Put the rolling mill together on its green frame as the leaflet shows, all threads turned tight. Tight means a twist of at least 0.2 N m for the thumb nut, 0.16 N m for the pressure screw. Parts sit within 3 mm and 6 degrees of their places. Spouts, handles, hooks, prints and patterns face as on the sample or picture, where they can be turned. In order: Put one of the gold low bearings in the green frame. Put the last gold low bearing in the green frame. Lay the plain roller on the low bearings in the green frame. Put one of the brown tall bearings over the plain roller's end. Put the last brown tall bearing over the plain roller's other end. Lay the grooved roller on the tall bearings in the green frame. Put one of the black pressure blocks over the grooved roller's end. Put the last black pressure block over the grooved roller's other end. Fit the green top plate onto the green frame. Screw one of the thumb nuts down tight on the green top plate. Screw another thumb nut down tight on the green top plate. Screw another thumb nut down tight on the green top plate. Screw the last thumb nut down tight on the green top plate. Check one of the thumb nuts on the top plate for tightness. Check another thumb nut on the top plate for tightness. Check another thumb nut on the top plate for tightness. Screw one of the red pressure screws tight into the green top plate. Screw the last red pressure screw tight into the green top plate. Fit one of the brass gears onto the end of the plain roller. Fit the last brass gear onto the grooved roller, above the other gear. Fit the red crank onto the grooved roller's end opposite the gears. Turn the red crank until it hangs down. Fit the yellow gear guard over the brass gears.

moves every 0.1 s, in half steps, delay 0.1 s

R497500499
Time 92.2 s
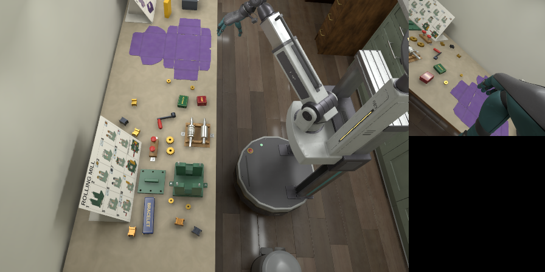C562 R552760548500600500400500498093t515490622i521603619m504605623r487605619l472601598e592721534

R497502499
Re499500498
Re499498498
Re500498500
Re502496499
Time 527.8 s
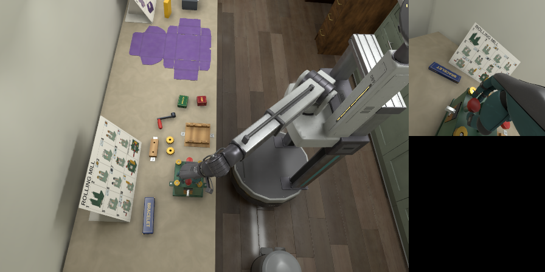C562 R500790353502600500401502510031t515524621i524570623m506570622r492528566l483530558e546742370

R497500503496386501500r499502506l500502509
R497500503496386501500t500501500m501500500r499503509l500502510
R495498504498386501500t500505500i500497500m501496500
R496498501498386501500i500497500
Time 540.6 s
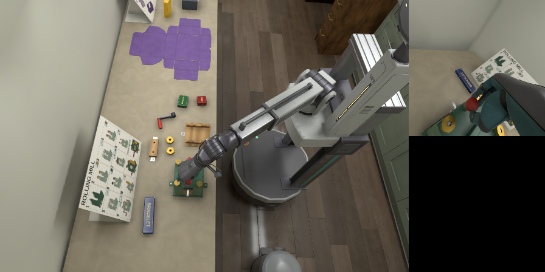C562 R499790354501600500407501464017t511531621i523567623m505560621r492529565l483531556e544743382

hold
hold
R503498491t510516495i498490498m500497499r500500499
Rt499500500i499500500m499500500r500500499
R504498492t500499500i500501500r499500500
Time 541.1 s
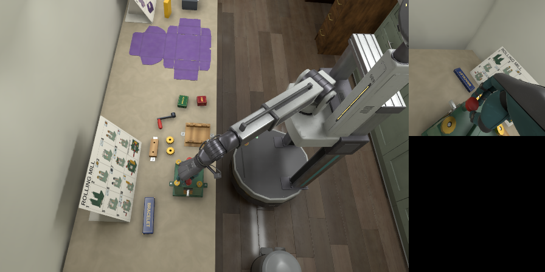C562 R499790354501600500406501466018t510531621i524567623m505560621r492529565l483531556e544743381

R503500495500496500500m500501500r499500500
R501500497500464500500t503500500i500501500r500500499
R500500500500430500500m501499499r500500499
R499500503498414501500t502497499i500505500m500501499r501500500l500500501
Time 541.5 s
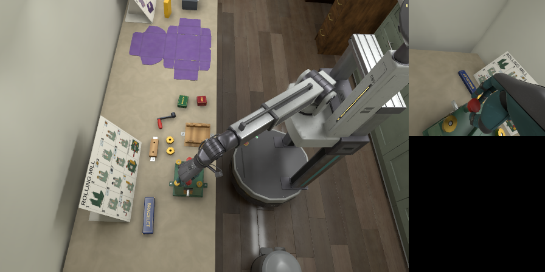C562 R500790352501600501413501450025t510527622i524568623m505565622r492529565l483531557e543743382

R499500503497410499500t503494499i500506500m501505500r500500503l500500502
R499500503499410498500t504494499i500504500m501507500r499502509l500500508
R497498505500410500500t503502501i500497500m502504501r499503512l499501514
R497498505498410501500i500495500m501503501
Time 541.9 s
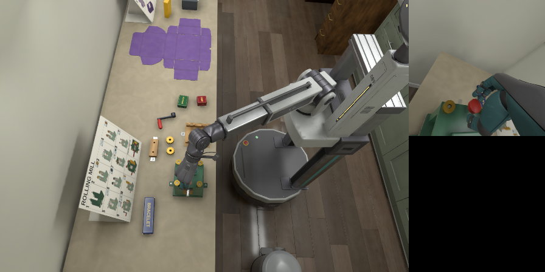C562 R500790352500600501461501408036t514522621i524574623m506571622r492530571l483531562e531743391

R497500503499416498500i500495500
R497500503499446498500t500505500i500495500l500501502
R499500503499478498500t500505500i500495500m500501500
Rt500503499i499499500m500498500
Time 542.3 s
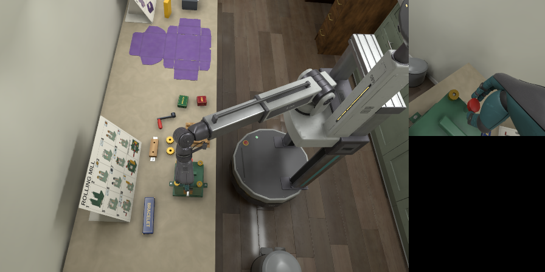C562 R500790353500600500509500400028t515527622i524568623m506573623r491532578l482532570e516743391

Rt501507498i499497499m500496499r500499497l501500498
Rt502513495i499494498m500493498r500499496l501499496
Rt503521492i499489497m499490497r500499496l502499496
R498498501500508500500t503526489i498485496m499489496r500499496l502499496
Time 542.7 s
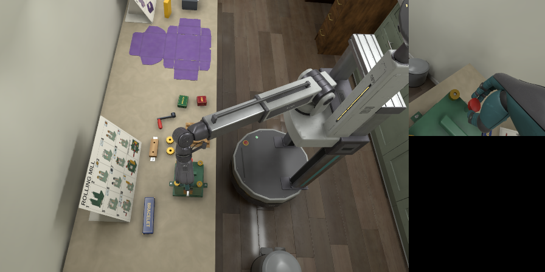C562 R500790353500600500509500400024t515529621i524567623m506568622r492531576l482532567e516743391

R500498500500542500500t503527488i497484496m499489496r500499496l502500496
R500498500500580500500t504528488i497483496m500488496r500499496l501499496
R500498500500600500500t506529487m500489496r500499496l501499496
R500498500500598500500r500499496l500499496
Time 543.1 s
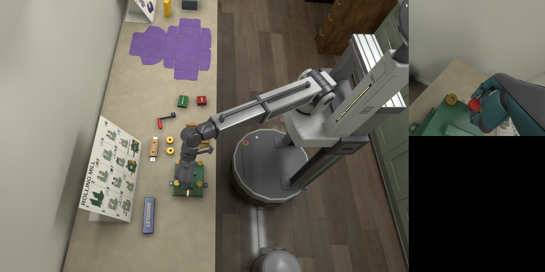C562 R500790353501600501471501404021t509530621i524565623m506567622r492530572l484531562e523743392

R500498500499564503500t513528487r500499496
R500496500499526503500t516528488i497484495r500499496
Rt518527488r500500496l500501499
hold
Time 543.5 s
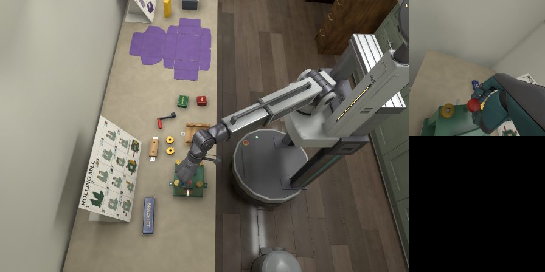C562 R500790353501600500438500421018t506532620i525566623m506565621r492528568l483530558e535743390

Rt514522492i497487497m500494498r500500498
Rt504508498i499495499m500498499r500499500l500500501
Rt499500500i499500500m500501500r500500501l500499501
R504496499t499500500i500501500r500500501
R504494499t501500500m500501500
R503488501t502500499i500501500m500501500
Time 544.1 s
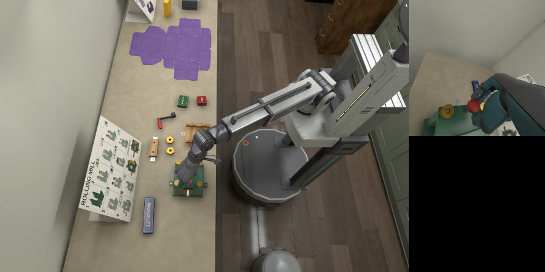C562 R500790353500600500438500421022t505529621i524567623m506566621r492528567l483530558e535743390

R501482502t502498499i500503500m500502500
R499472503t504493500i500506500m500506500r500500503l500500502
R499468503t506493501i500504500m500508501l500500505
R499478503t506496501i499502500m501505501r500500503l500502509
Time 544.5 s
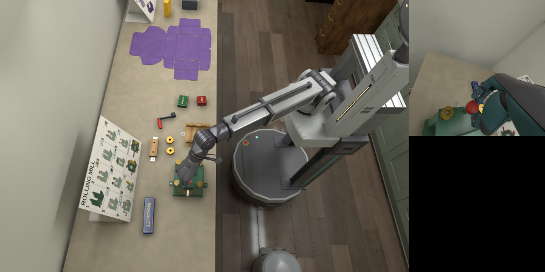C562 R500786352500600500438500422029t507526620i525570623m506570621r492528568l483530559e536740389

R499492503t505499501r499503506l500502509
Rm500499501
Rm500498500r499502504l500502504
Rm500498500l500501502
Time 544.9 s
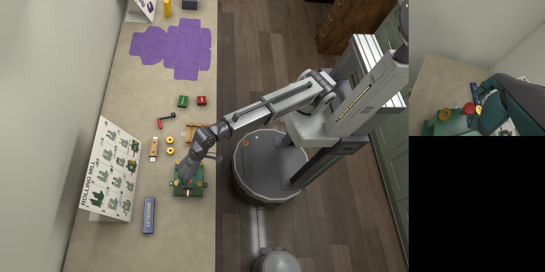C562 R500783352500600500438500422036t514522622i524572623m506575623r491531576l482531568e536737389

Rt501497501i500505500m500495499r500500501l500500501
Rt500487502i497515500m499485493
Rt500477502i496525498m499472479
Rt501477500i495525496m500471471l501501501
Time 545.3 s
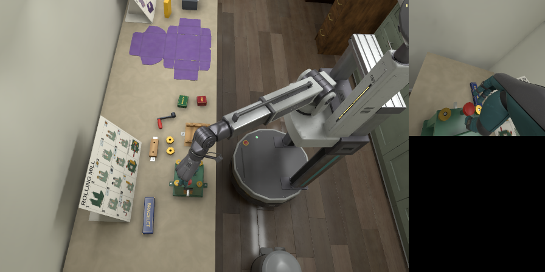C562 R500783352500600500438500422043t514514624i522583623m505563618r491531578l482532570e536737389

Rt501480498i494516496m501480474
Rm501492488l500501501
Rm501497493
Rm500499496
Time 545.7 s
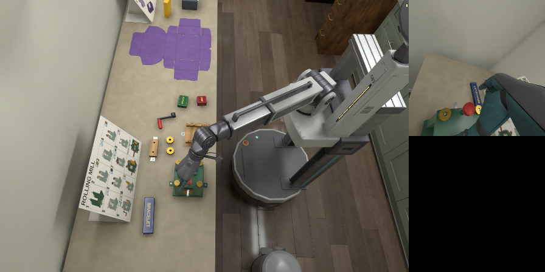C562 R500783352500600500438500422064t515491622i516603619m506537591r491531578l482532570e536737389

R497498503t500501500i500499501
R496488512503502501500t500505500i500495502
R491478524503502503500t500509500i500492502
R484476547507502508500t500511500i500491503
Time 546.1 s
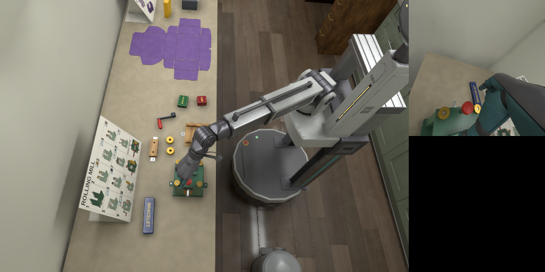C562 R500782354500600501437501422060t515493622i516600620m506537587r491531578l482532570e536737390

R475480571510504511500t500511500i500491502
R467496593510506511500t500511500i500493502
R465512600511504513500t500509500i500492501
R464530600511504513500t500502500i500497500
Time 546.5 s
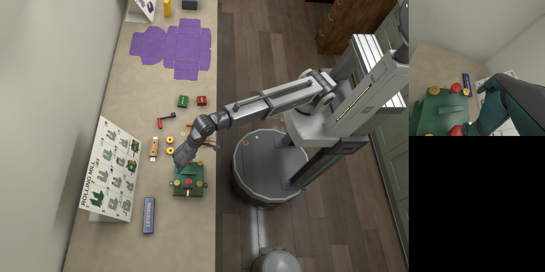C562 R494780370492599507435501424041t515507622i516589622m506537587r491531578l482532570e536734399

R464542596513506513500t500512499i500486501m500498497r500499496l501499498
R466554589513506513500t499497500i499498501m501500500r500500499l501500501
R468564582513506515500t500499500m500500501
R469578573513506515500t500499500i500497500m500501501l500501501
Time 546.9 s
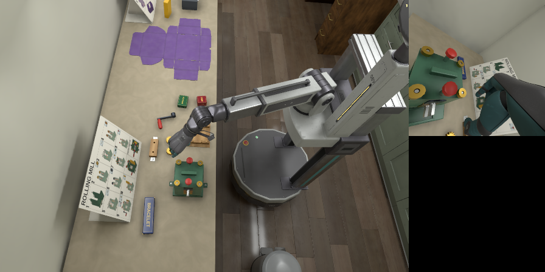C562 R487789390483597516432501426032t515512622i515581623m507536586r491531577l482532570e535741412

R471586564513504513500t501514498i501483499m500499496r500499496l501500498
R474594555513504513500t500501500i500502500m500501500r500499500l500500501
R476598544513506513500m500500501r500500501
R478600535513506513500
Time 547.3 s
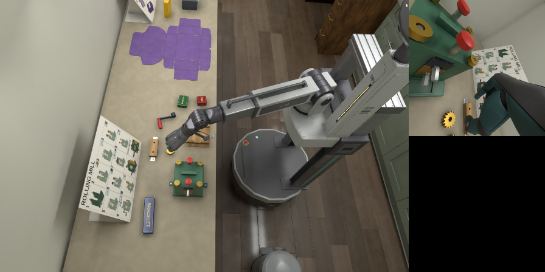C562 R481808403475593526430501429025t515516622i515577623m506536585r491531577l482532569e535757420

R482594527512504511500t500497500m500500501
R487572519509504510500
R491548511
R496524506503500503500
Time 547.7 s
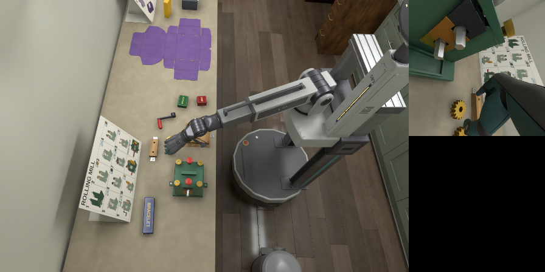C562 R478825408469589534427501431033t515512622i515583623m506536587r491531578l482532571e535774421

hold
hold
hold
hold
R499506503
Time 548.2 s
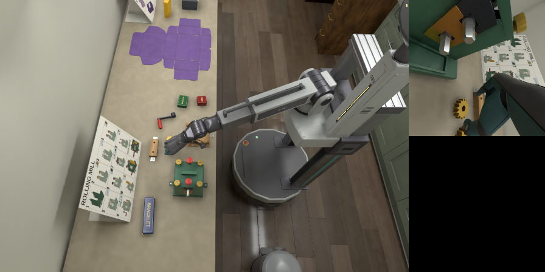C562 R478827408468588535428501431033t515512622i515583623m506536587r491531578l482532571e535777421

R497514505
R496526506498502501500
R494532508t500502500
R494534508500500500500t500504500i500497500
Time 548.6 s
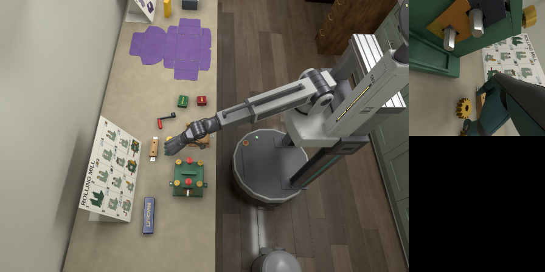C562 R477831409468588534427500432033t515512622i515583623m506536587r491531578l482532571e534780421

R494530506
R497520505i500497500
R499512504t500504499i500496500m500500499r500500499l501500499
R499504503t500498500i500499500m499500500l501501500
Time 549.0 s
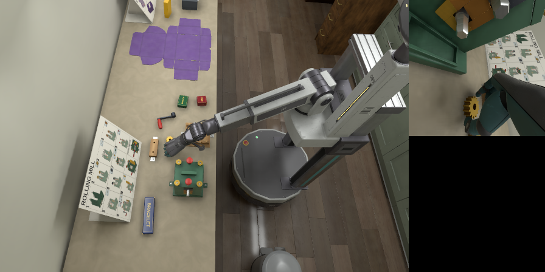C562 R476836410468588534427501431028t515515622i515580623m506536587r491531578l482532571e533785422

Rt500498500i500499500m500500501
Rt500506499i500492499m500499498r500499498l501500499
Rt500500501i500499500m501500500r499500500l500500501
Rt500502500i500498500r499500500
Rt500502500i500498500m500500501r500500501
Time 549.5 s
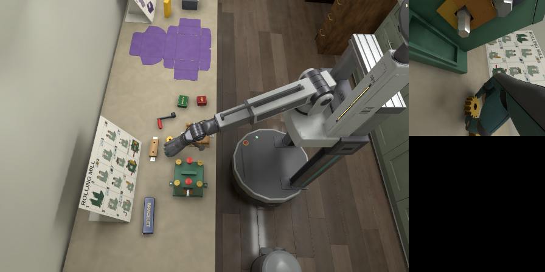C562 R476837410468588534427501431023t515517622i516575623m507536586r491531578l482532570e533786422

Rt500503500
Rt500503500i500496500r500500499
Rt500504500r500500499
Rt500502500i499500500
Rt501510498i501491499m500499498r500499497l501500498
Rt501519495i502482497m500498496r500499496l502499496
Rt502522493i503478495m500498496r500499496
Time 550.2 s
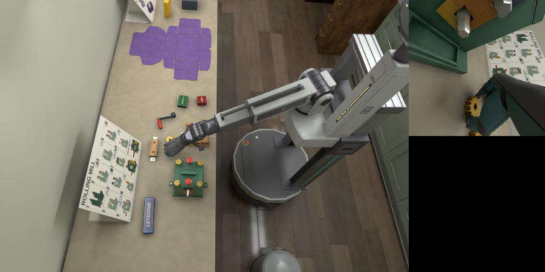C562 R476837410468588534427501431018t515521622i515572623m506536586r491531578l482532570e533786422

R499492503m500498496r500499496l502499496
R499484503t502523493i503477494m500498496r500499496l502499496
R499476503t501523493m500499496r500499496l501499496
R499476503m500499496r500499496l501499496
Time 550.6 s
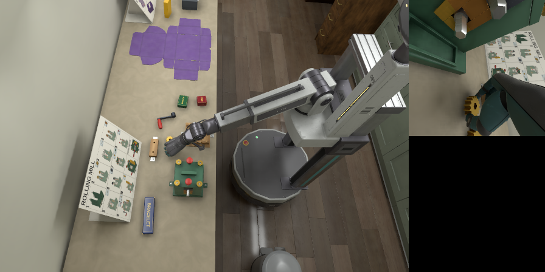C562 R476835410468588534427501431015t516522622i516571623m507533581r491530574l483531564e533784422

R501482502m500499496r500499496l501500497
Rt502523493m500499496r500499496l501500497
Rm500499496r500499496
Rm500500496r500499496l500501498
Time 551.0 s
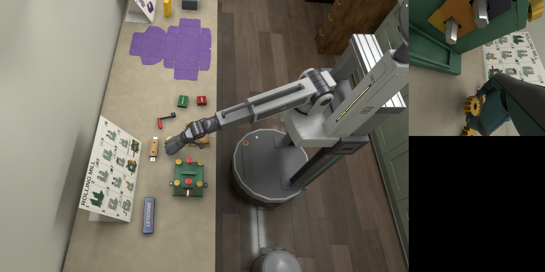C562 R476832410468588534427501431014t515522622i516571623m507532576r492529570l484530560e534781422

R498498501
R498494501497502497500m500500497r500500497l500501499
R499490503492506494500
R501484502486510488500
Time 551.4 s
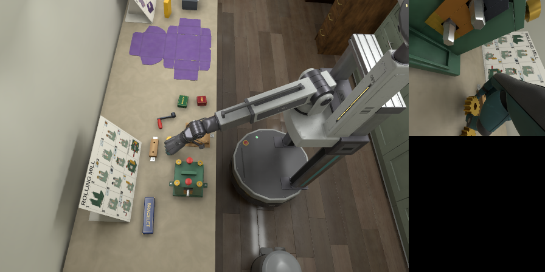C562 R476831410470589533427501432014t515522622i516571623m507532571r492528566l483531557e533781422

R504480501479514482500m500501499r500501498
R509478501474516479500
R513480500472516480500
R516484499472516480500
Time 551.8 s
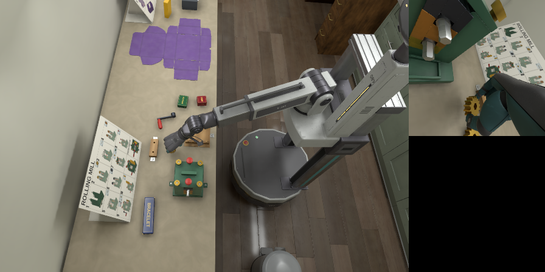C562 R478828409484597521420500440015t515522622i516571623m507532570r492529565l483531557e530776425

R518486498472518480500
R518488498471518482500
R518490498471516482500
R520492498471516482500
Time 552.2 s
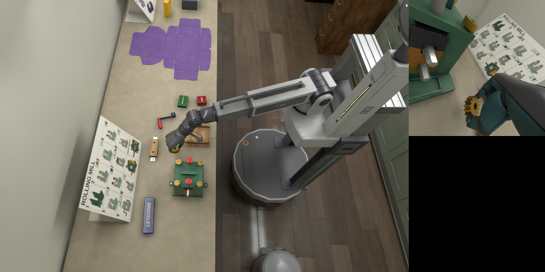C562 R483825407499600501413500451015t515522622i516571623m507533570r492529565l483531557e530773429

R520494498470518485500
R522496497468518485500
R522496497468516485500
R520494498468516487500
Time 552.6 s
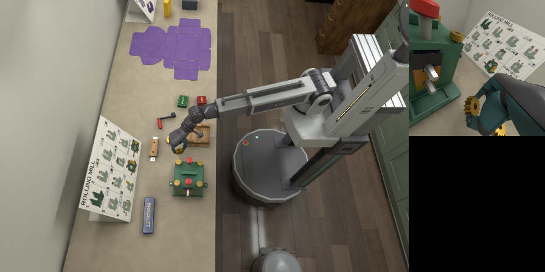C562 R488824405509597478407500462015t515522622i516571623m507533570r492529565l483531557e532773435

R520494498469518489500
R522496497467518490500
R524498496467516490500
R522500495466516492500
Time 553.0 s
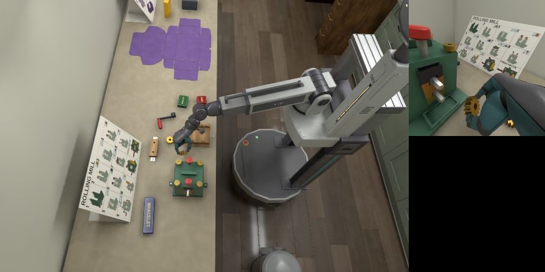C562 R493823403512588455403500474015t515522622i516571623m507533570r492529565l483531557e537776440

R521500493466518492500
R521500493466518492500
R520498491467518494500
R519500487467516496500
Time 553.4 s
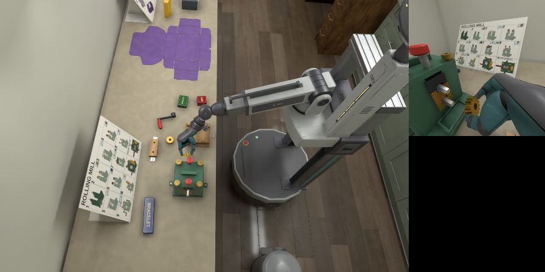C562 R498822401509574433401500487015t515522622i516571623m507533570r492529565l483531557e544782444

R516500484465516497500
R513502483466516499500
R510504484470516499500
R504502488477512499500t504523493i502477495r500500498
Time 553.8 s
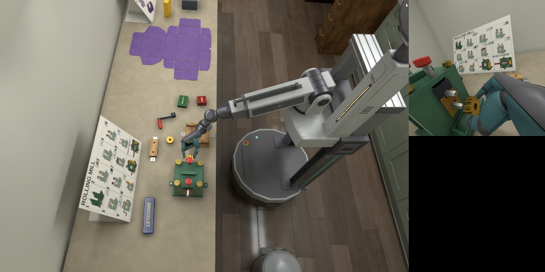C562 R501822396500555417400499499015t515522622i516571623m507533570r492529565l483531557e551790444

R501500491485508499500
hold
hold
R499500503498500501500
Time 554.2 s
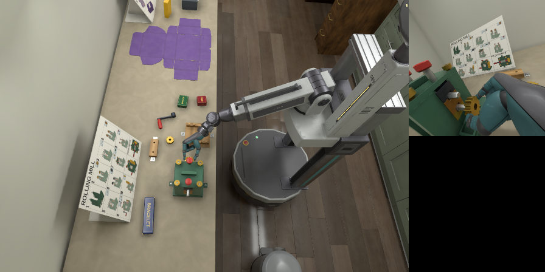C562 R501822394496548412400500504015t516522622i515571623m507533570r492529565l483531557e554794443

hold
hold
hold
R500500500497498505500
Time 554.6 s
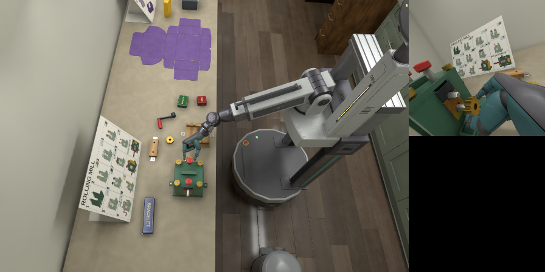C562 R501822394496547412400500504015t516522622i515571623m507533570r492529565l483531557e554794443

R502502499494498508500
R502502499494500506500
R499500498
R498500492
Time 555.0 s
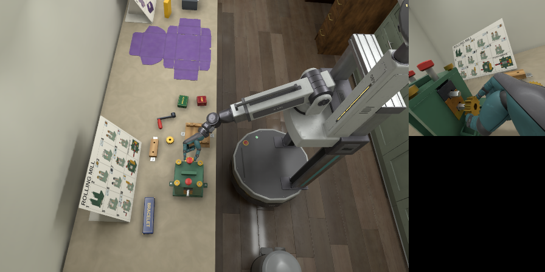C562 R502822394495544410400495504015t516522622i515571623m507533570r492529565l483531556e555796443

R499500490
R498500488t502523493
R498498488
R499500490
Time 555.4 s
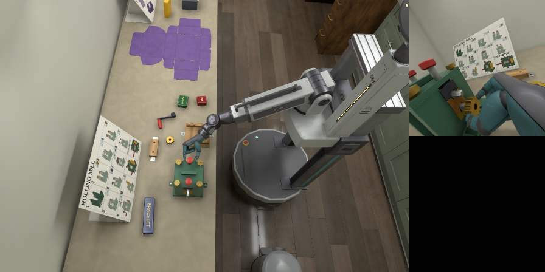C562 R501822391495544410400495504015t515522622i515571623m507533570r492529565l483531556e555797442

R500500494
hold
hold
R499500496
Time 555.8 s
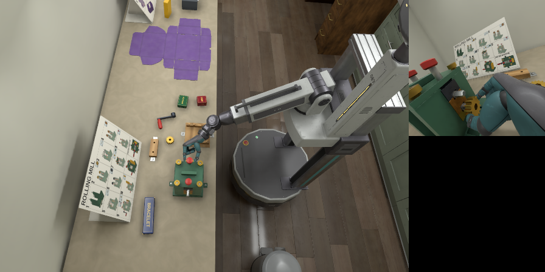C562 R501822390495544410400495504015t514522622i515571623m507533570r492529565l483531556e555796441

R498500494
R497500490501500497500
R498500486501500496500
R497500484500500494500
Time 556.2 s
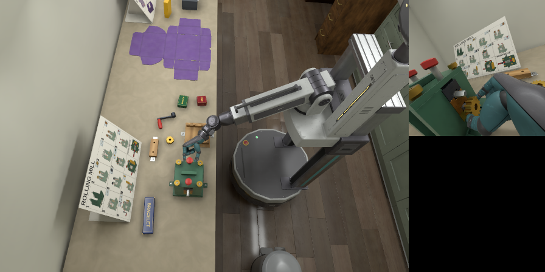C562 R501822389495544411400497504015t514522622i515571623m507533570r492529565l483531556e554796440

R497500484
R498500486499500496500
R499500490
hold
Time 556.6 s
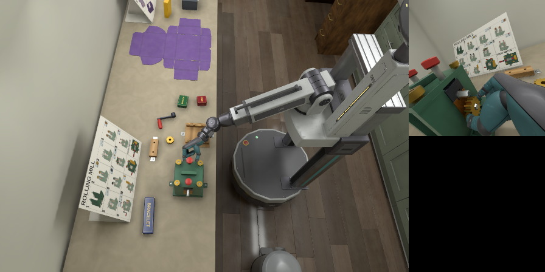C562 R501822387497544410400500504015t514522622i515571623m507533570r492529565l483531556e554795438

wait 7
Rt502512497i502488498r500500499
R498500501t499500500i500501500r500501500
Rt500499500r499500500
Rr500500499
Rt500499500i500501500r500500499
hold
R499500509t500496500i500505500m500500501r500500501l500500501
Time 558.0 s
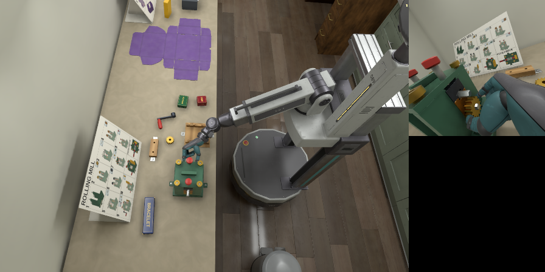C562 R501822386497544410400500504018t514520622i514573623m507533570r492529565l483531557e554795437

R499500517t501493500i500508500m500502505r499501505l500500502
R497496530504496499500m500501510r499501506l499500509
R496492539510492499500t501501500i500499500m500500509l500500506
R493484536517488501500t501500500i501500500m499502509r500501503l500501508
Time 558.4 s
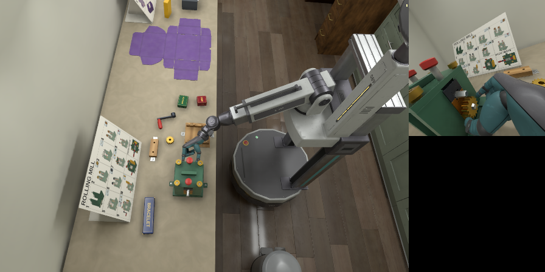C562 R501822389498545411400500503028t514514622i515581623m507534575r492529570l483531560e553795440

R488480529523484501500t500497500i500503500m499503507r500501503l500501505
R483480525530480501500t500496500i500505500r500501503
R480484521532478502500m500501503r500501503
R478490522531478505500r500501502l500501502
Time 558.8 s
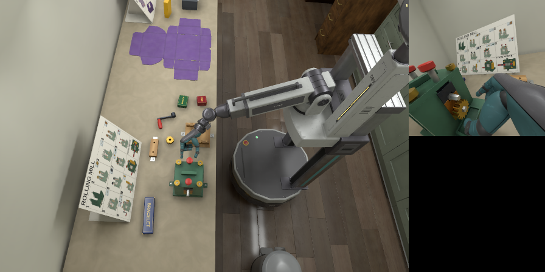C562 R500819396507559420400500491032t515512622i515583623m506536585r491531575l482531567e548786445

R476492525532478506500r500500502l500501502
R478494522532478506500l500501502
R478496522530478509500
R480498521530478509500l500500502
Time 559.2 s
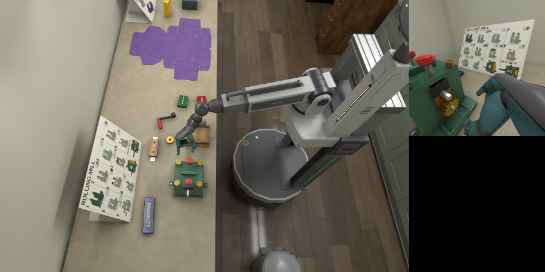C562 R496818401516577438403500476034t515511622i515584623m506536586r491531578l482532569e538778445

R480496521531478511500l500500501
R480498521529478512500l500500501
R480500521530478513500
R482502521530478513500
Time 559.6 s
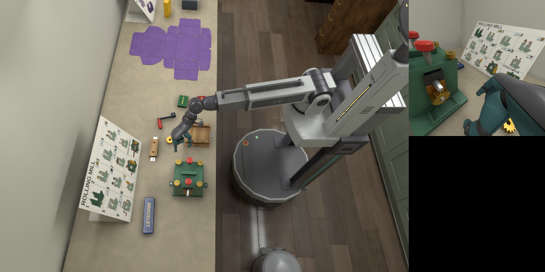C562 R492818407518589459408500460034t515511622i515584623m506536586r491531578l482532570e531772445

R482502521528478516500
R482502523526478517500
R482502523527478518500
R482504523527478518500
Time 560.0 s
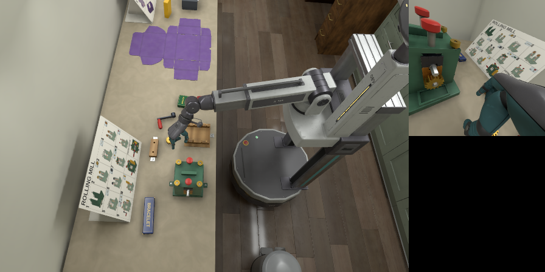C562 R488818412513597481416501446034t515511622i515584623m506536586r491531578l482532570e527769443

R482506523525478519500
R484508522524478522500
R484508522524480522500
R484510522522480522500
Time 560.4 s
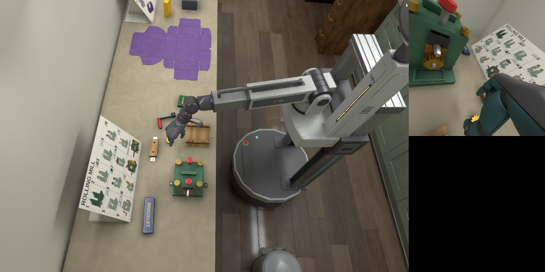C562 R484820417500600502426501433034t515511622i515584623m506536586r491531578l482532570e527768442

R484512522523478524500
R486516521521478525500
R487518519519478525500
R489520516519480525500
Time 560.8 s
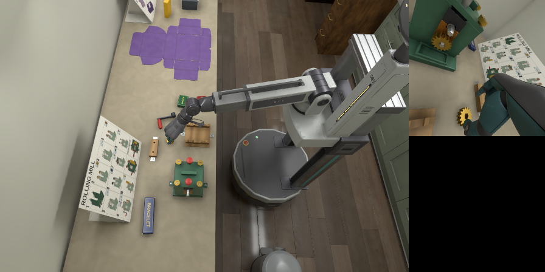C562 R480822422482597516437501422034t515511622i515584623m506536586r491531578l482532570e528770442

R492522513516482524500
R494520508513484519500
R496514506508490512500
R499508503502496508500
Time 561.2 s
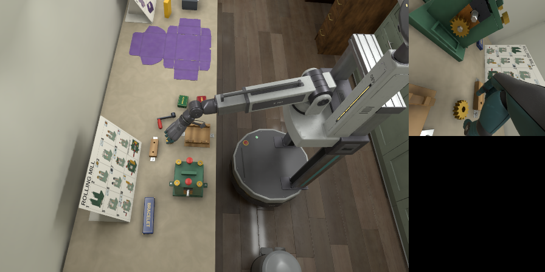C562 R478826425463590524448501414034t515511622i515584623m506536586r491531578l482532570e532776442

R499502503
R499500503500500500500
hold
hold
